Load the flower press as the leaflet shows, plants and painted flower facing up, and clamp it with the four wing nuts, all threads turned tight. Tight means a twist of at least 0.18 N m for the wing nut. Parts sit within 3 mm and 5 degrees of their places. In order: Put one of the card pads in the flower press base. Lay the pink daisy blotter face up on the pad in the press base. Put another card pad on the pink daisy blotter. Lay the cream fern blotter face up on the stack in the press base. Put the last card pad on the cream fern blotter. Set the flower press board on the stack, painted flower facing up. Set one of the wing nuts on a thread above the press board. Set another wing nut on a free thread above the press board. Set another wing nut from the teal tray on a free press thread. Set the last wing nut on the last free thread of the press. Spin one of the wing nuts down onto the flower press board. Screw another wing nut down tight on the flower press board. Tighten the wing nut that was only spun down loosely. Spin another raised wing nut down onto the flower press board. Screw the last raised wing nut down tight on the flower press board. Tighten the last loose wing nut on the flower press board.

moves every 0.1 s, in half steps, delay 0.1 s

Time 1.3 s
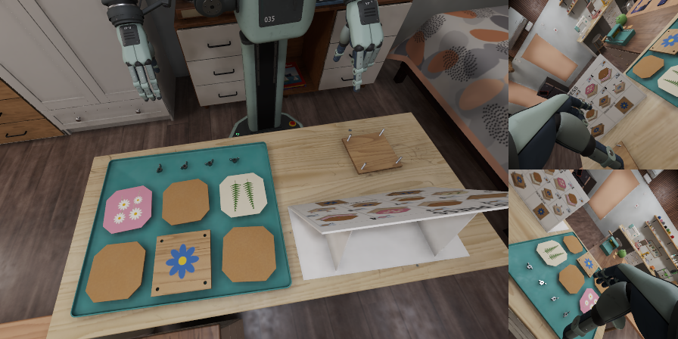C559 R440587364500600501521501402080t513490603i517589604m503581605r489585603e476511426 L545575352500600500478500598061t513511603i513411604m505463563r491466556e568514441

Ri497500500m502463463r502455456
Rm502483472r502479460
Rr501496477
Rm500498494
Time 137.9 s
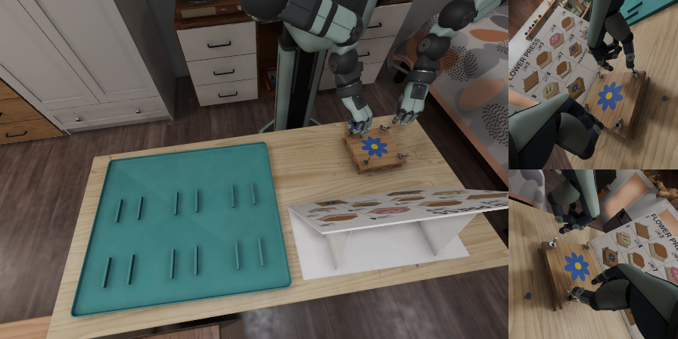C559 R570635367500600501559500419014t542537600i513584604m504544589r492533571e503547373 L604635372500600500526500597000t518463568i515461604m505464563r491466556e663550422

Rt493535472i507516487r497566492
Rt492516487i504503497m501512492 Li500499501
Rt496501500i498491509m500495504r500509493
Rt497488509i492466521m499463517r500486508
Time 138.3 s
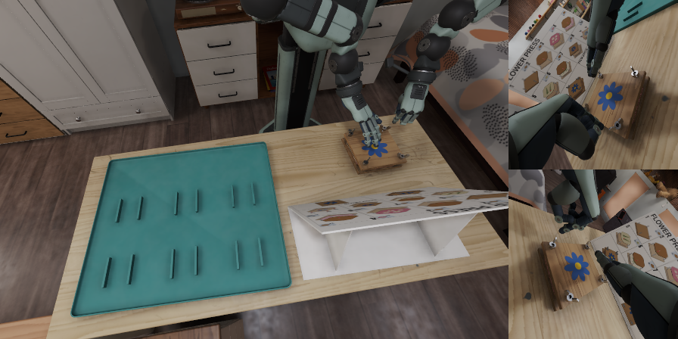C559 R570635367500600501559500419024t551585562i522618584m504626589r486615588e503547373 L604635372500600500526500597000t518463568i515461604m505464563r491466556e663550422

Rt490476512i493439522m500428501r503442510 Li500499500
Rt480466508i496434512m502422471r505420483
Rt473463497m502448461r505436462
Rt479474494i500479497r503471459 Li500501500
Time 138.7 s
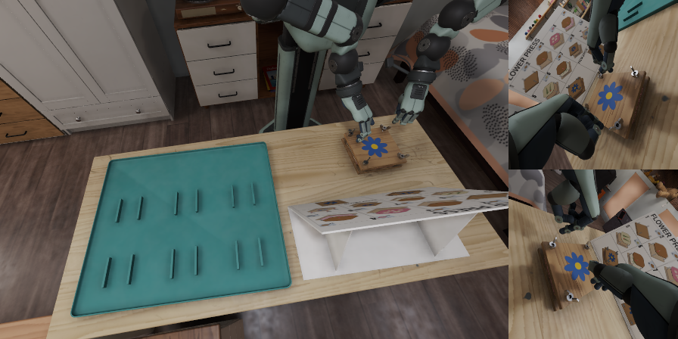C559 R570635367500600501559500419000t540565574i514565608m503555595r489562597e503547373 L604635372500600500526500597000t518463568i515460604m505464563r491466556e663550422

Ri500492498
Rt494494499i500497499m500499495 Li500501500
R500500500499498498500t498498499m500500496r500500497 L498500504500502500500i500499500
R508502497497490492500t499499499m500500496 L499500506495512504500
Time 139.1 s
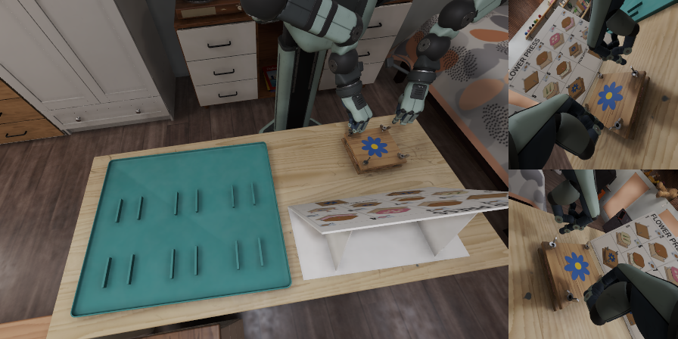C559 R570635367500600501559500419000t520539569i514542605m505536566r492534557e503547373 L604635372500600500526500597000t518463568i515461604m505464563r491466556e663550422

R515504490496480485500t499499499 L502500509491522507500
R521504488495474481500t498499499 L501500512488526507500e548546541
R520504487494472479500t498499499 L500502513488526507500i500499501e542546541
R519504485493472478500 L500502510489528509500
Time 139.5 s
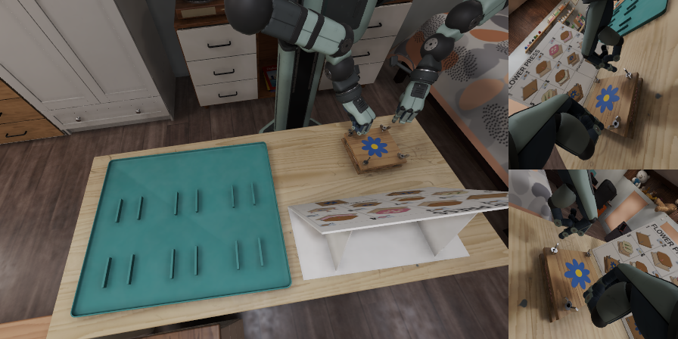C559 R574636365510600499569492428000t519538568i514540605m505536562r492534555e494554372 L604635373496600495539507592000t518463568i515462604m505464563r491466556e670556428

R519504485493472478500 L500502510489528509500
R520504484493472478500 L503502510488528507500i499499500
R522504485493472478500 L503502510488528507500
R522504485493472478500 L501502512488528507500
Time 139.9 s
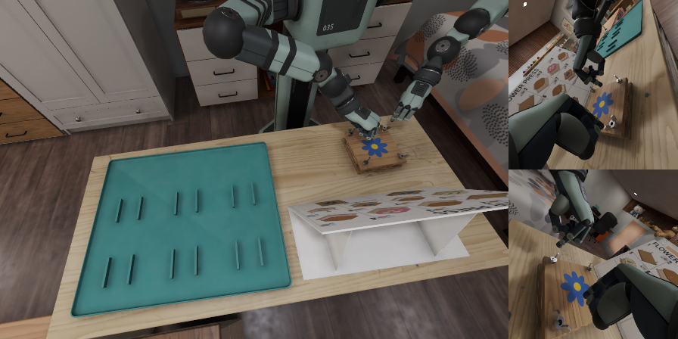C559 R579637362526596498580477445000t518537568i514540605m505536562r492534555e482566372 L604636375488599488557517580000t518463568i515461604m505464563r491466556e677564438

R522508485494474479500 L501502512488526507500i500501500
R517520486494478482500 L502500509489522509500
R511532491496482485500 L502500506492518506500i500501500
R506534498498490491500e503542498 L501500504i500499500e501504504
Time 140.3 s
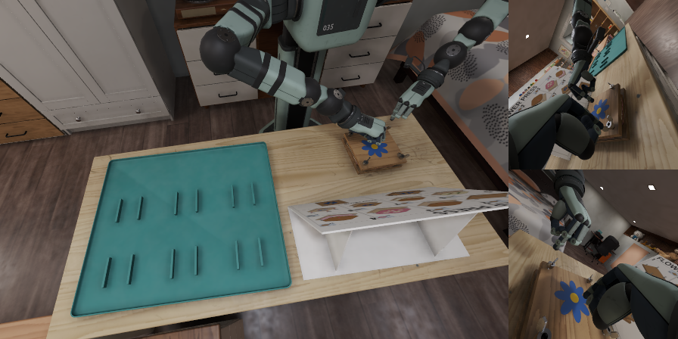C559 R584638359539592499584464460000t518537568i514540605m505536562r492534555e479575372 L604636377481597482569526567000t518463568i515460604m505464563r491466556e681570444

R501530502 Le500506500
R498524501 L497498502500502500500
R498520501
R497526502 L498500501500500500500i500499501
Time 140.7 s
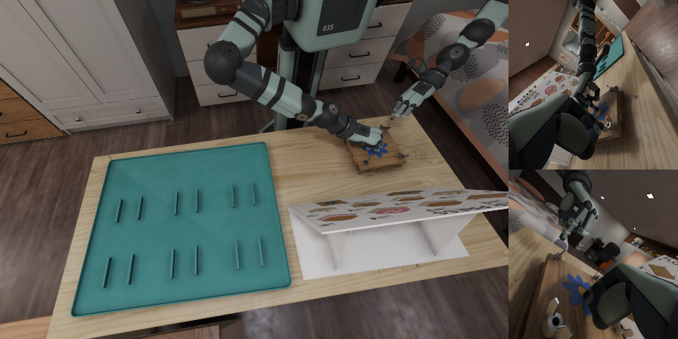C559 R586645358545589501584458466000t518537568i514540604m505536562r492534555e480581371 L604636377478596481573529562000t518463568i515462604m505464563r491466556e681571446

R497532502
R497534502i500499500
Li500499500
hold
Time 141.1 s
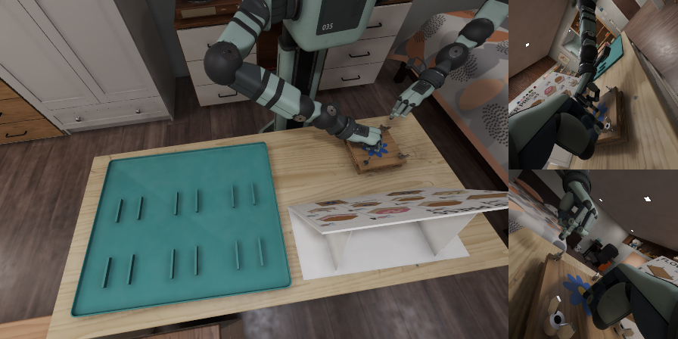C559 R586645358547588500583456467000t518537568i514540605m505536562r492534555e480582371 L604636378478596481573529562000t518463568i515461604m505464563r491466556e681571445

Ri500500501 L502500499
Li500501500
hold
L503500498i500501500
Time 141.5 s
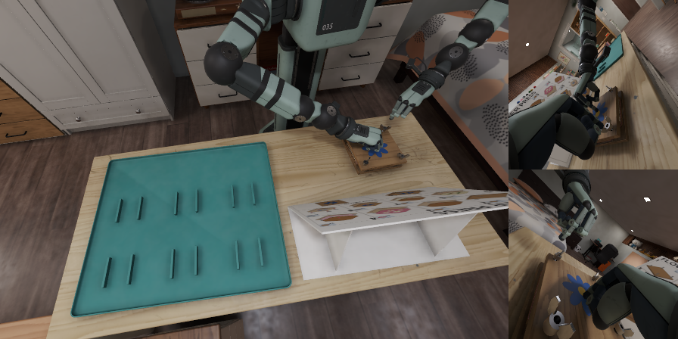C559 R586645357547588500583456467000t517537568i515540604m505536562r492534555e480582371 L604636378478596481573529562000t518463568i515460604m505464563r491466556e681571445

Ri499502501 Li500499500
Ri499503501
Ri500502501
Ri500499500
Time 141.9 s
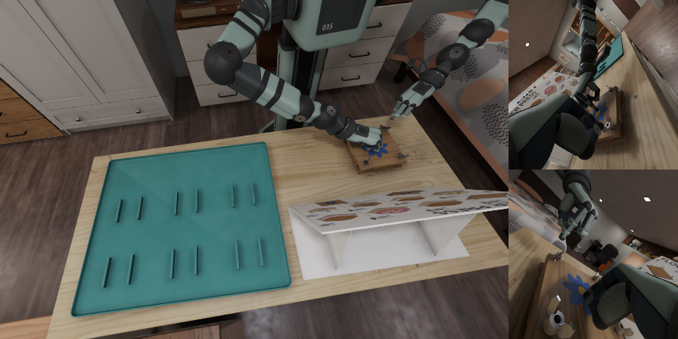C559 R586645358547588500583456467000t517537568i514540605m505536562r492534555e480582371 L604636377478596481573529562000t518463568i515462604m505464563r491466556e681571445

Ri500501500 Li499499501
Ri499500500 L500506497
Ri499500500 L499518498
Ri500501500 L499526498i500499501
Ri500499500 L500526497
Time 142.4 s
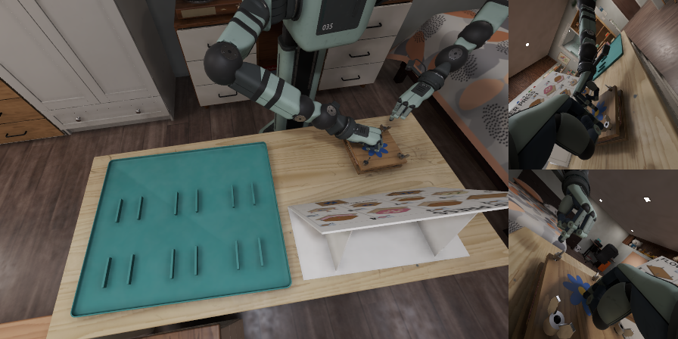C559 R586645358547588500583456467000t517537568i514540605m505536562r492534555e480582371 L604638377478596481573529562000t518463568i515461604m505464563r491466556e681571444

Ri500501500 L503518495
Ri499500500 L507508492
Ri500501500 L506502482
Ri500499500 L504500469
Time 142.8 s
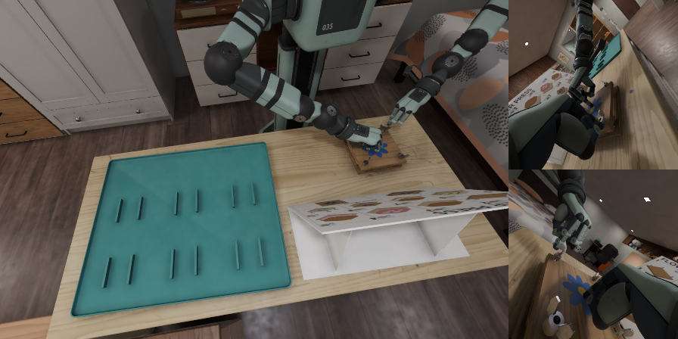C559 R586645357547588500583456467000t517537568i514540604m505536562r492534555e480582371 L605642376478596481573529562000t518463568i515461604m505464563r491466556e681573443

L494500467
Ri500501500 L481500472i500499500
Ri500501500 L471500482
Ri500501500 L466500499i499495502
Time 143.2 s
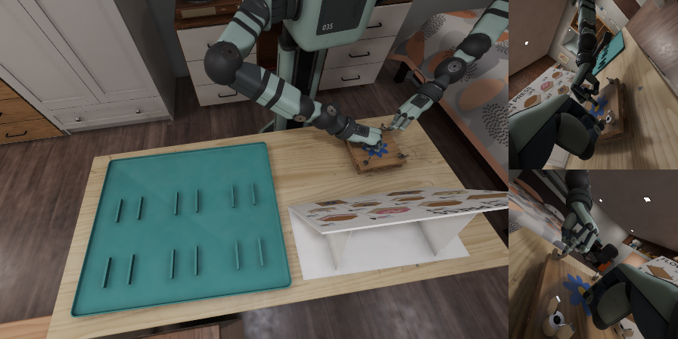C559 R586645357547588500583456467000t517537568i515540604m505536562r492534555e480582371 L603642370478596481573529562000t518463568i515464603m505464563r491466556e678572437

Ri500499500 L471500515i498494502
L479502529i498494502
Ri499500500 L496502537
Ri500501500 L513502539
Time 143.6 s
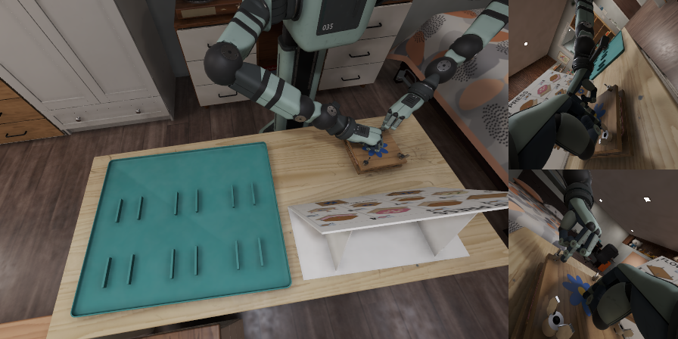C559 R586645357547588500583456467000t517537568i515540604m505536562r492534555e480582371 L597642372478596481573529562000t518463568i514459605m505464563r491466556e677572434

L526502530
Ri500502500 L534502514i500502499
L535500493
L530502476i500504499
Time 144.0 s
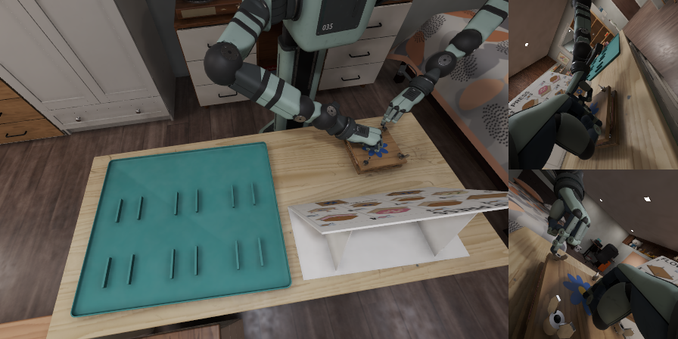C559 R586645357547588500583456467000t517537568i515540604m505536562r492534555e480582371 L602642378478596481573529562000t518463568i513454606m505464563r491466556e680573442

L518502465i500503499
L502500460i500501500
L484500467
Ri499502501 L471502477i500499500e487506467
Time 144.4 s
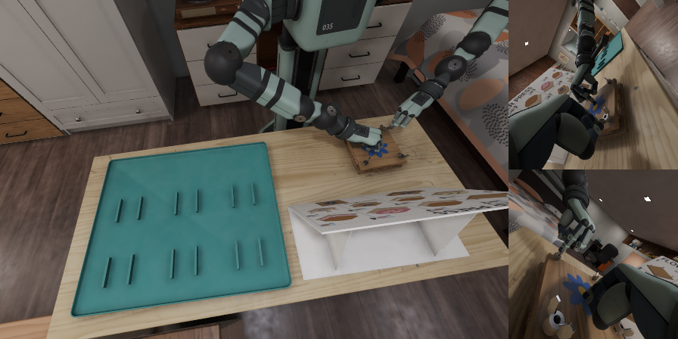C559 R586645357547588500583456467000t517537568i515539604m505536562r492534555e480582371 L605642372478596481573529562000t518463568i515463604m505464563r491466556e679572439

L467500493i499497501
L467500510i499498501
L476500524
R498534504 L489502534i499497501
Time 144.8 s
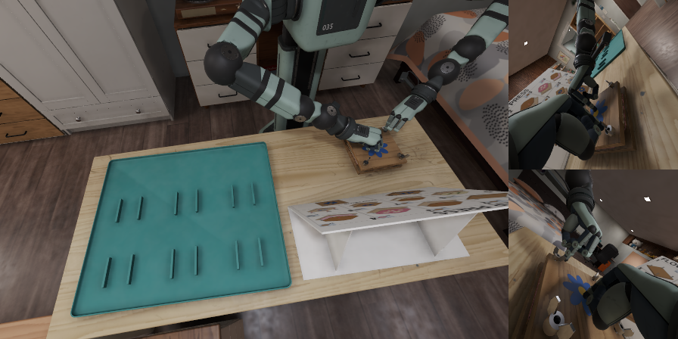C559 R586645357547588500583456467000t517537568i514540604m505536562r492534555e480582371 L599642370478596481573529562000t518463568i515463604m505464563r491466556e677573434

L507502538i499497501
L523500533
L533502520i500502499
L537502502i500503499
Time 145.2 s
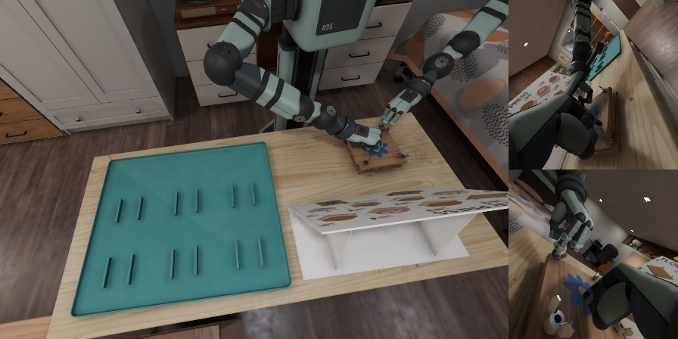C559 R586645358547588500583456467000t517537567i514540605m505536562r492534555e480582371 L599642377478596481573529562000t518463568i514455606m505464563r491466556e679573439

L532502482i501505498
L520502467i501505499
L507500464
L499500473i499498501
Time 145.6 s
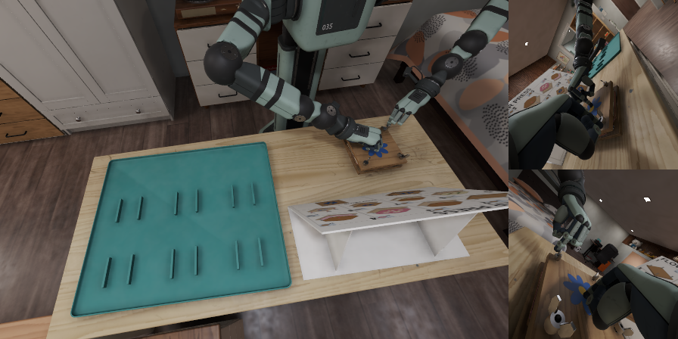C559 R586645358547588499583456467000t517537567i514541605m505536562r492534555e480582371 L605642375478596481573529562000t518463568i515460604m505464563r491466556e680573441

L496500482i499499501
Li499498501
hold
Li499496501
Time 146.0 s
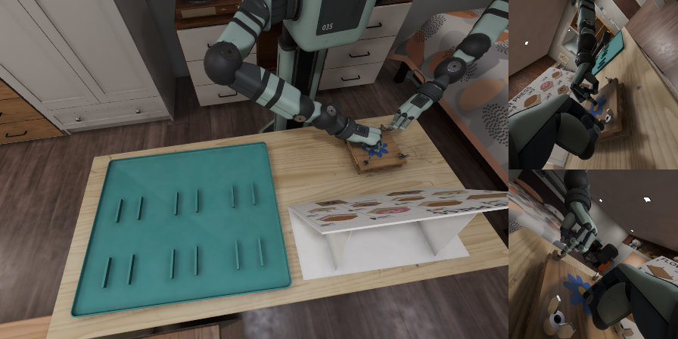C559 R586645358547588500583456467000t517537567i514540605m505536562r492534555e480582371 L604642371478596481573529562000t518463568i515463603m505464563r491466556e679572438

hold
Li499497501
hold
L496500495
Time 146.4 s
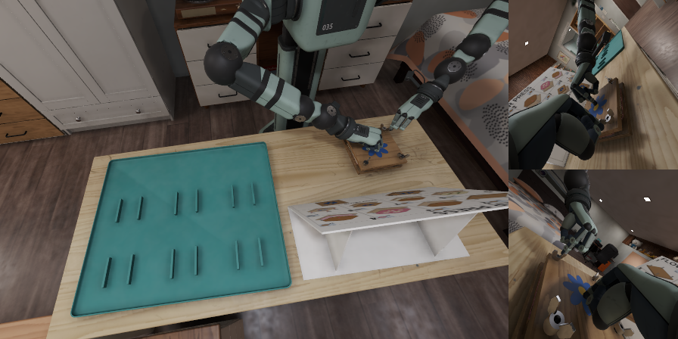C559 R586645357547588500583456467000t517537567i514540605m505536562r492534555e480582371 L604642371478596481573529562000t518463568i515463604m505464563r491466556e679572438

L491502489i499496501
L483502488i499495502
L471502492
L467502503i498493502
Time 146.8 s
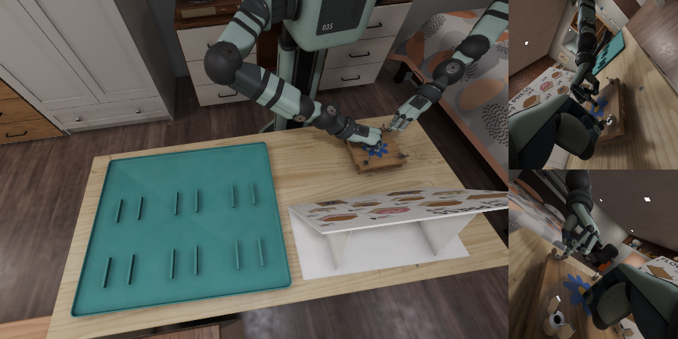C559 R586645357547588499583456467000t517537567i514540605m505536562r492534555e480582371 L603642370478596481573529562000t518463568i515463604m505464563r491466556e678572436

L472502519i499495502
L488502533i499495501
L505502539
L522502531i500501500
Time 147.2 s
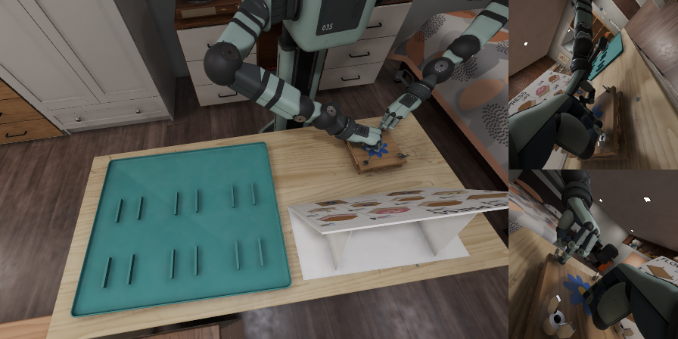C559 R586645357547588500583456467000t517537567i514540605m505536562r492534555e480582371 L597642372478596481573529562000t518463568i514456606m505464563r491466556e677572434

L533502520e518508542
L535502503i500502500e513508533
L532500485i501504499
L521500471
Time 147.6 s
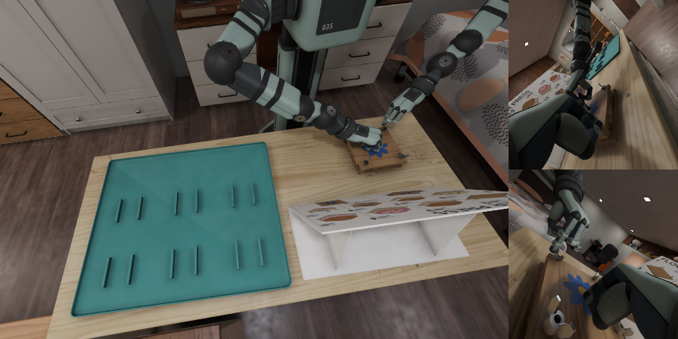C559 R586645358547588499583456467000t517537567i514540605m505536562r492534555e480582371 L602643378478596481573529562000t518463568i514457606m505464563r491466556e680574442

L509500460
L492502461
L476502470
L469502486i499497501
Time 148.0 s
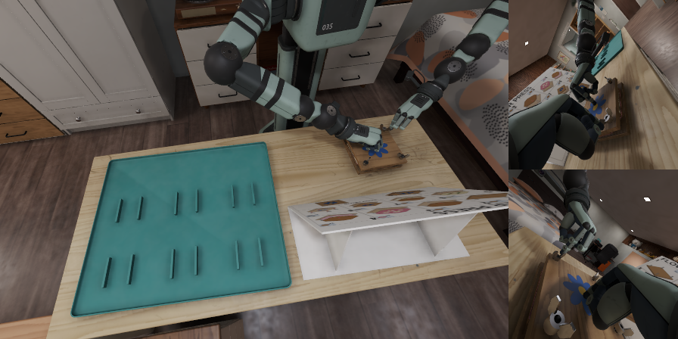C559 R586645357547588499583456467000t517537567i514540605m505536562r492534555e480582371 L604643371478596481573529562000t518463568i515463604m505464563r491466556e679573438

L466500502i499496501
L472500519i499496501
L483500534i499496501
L500502538
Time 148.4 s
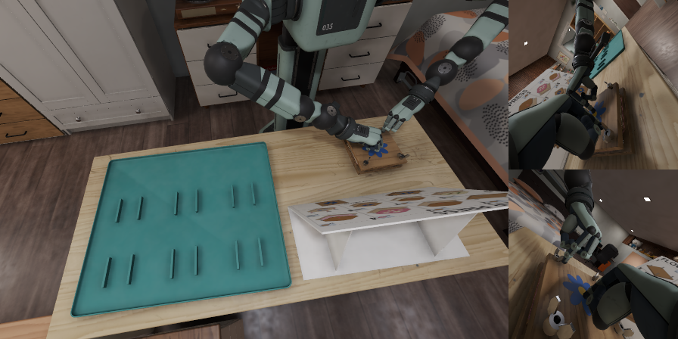C559 R586645357547588500583456467000t517537567i514540604m505536562r492534555e480582371 L598643371478596481573529562000t518463568i515461604m505464563r491466556e677572433

L518502536
L530502525i499498501
L536502507
L534502488
